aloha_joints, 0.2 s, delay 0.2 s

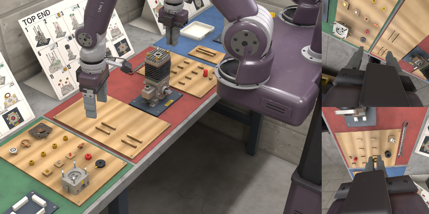R joints -4 40 33 77 -1 29 -93, 490 -159 1011, 1 -1 -100, 99 13 1, 12. L joints 20 35 26 97 0 22 1, 422 317 1035, 0 0 -100, 34 -94 0, 68. Torso joints 897. Base. Camera -291 1036 1771, 46 -66 -59, -82 -58 2
[0.341, 0.611, 0.457, 1.687, -0.001, 0.382, 0.012, 0.72, -0.072, 0.698, 0.581, 1.351, -0.013, 0.501, -1.619, 0.13, 0.897, 0.000, 0.000, 0.000]

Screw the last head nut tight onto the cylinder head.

[0.342, 0.611, 0.457, 1.687, 0.001, 0.382, 0.010, 0.72, -0.228, 0.546, 0.543, 1.432, -0.001, 0.620, -2.389, 0.01, 0.897, 0.000, 0.000, 0.000]
